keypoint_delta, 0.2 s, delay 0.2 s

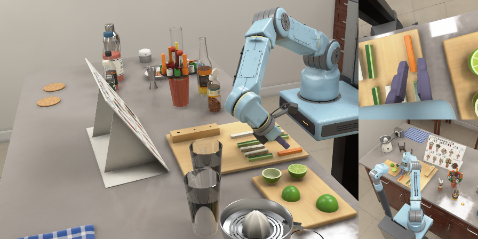R 255 651 1147, 63 76 14, 22 0 -98, 17. Base. Camera 714, -3 43 90, 100 8 0

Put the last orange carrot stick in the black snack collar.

R498508502500498502501498502 B500500500
